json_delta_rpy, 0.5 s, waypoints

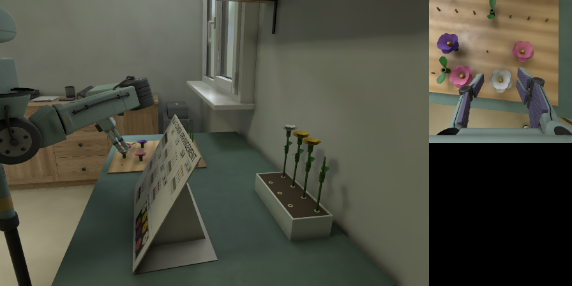R 414 516 71, 47 5 -88, 10 -99 0, 65. Base. Camera 565 -708 465, 20 93 -31, 98 -21 2

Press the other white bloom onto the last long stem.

{"arm": {"position": {"x": 0.4, "y": 0.1, "z": -32.9}, "rotation": {"roll": 0.1, "pitch": 0.0, "yaw": 0.1}}, "base": {"forward": 0.0, "left": 0.2, "turn_left": 0.0}}
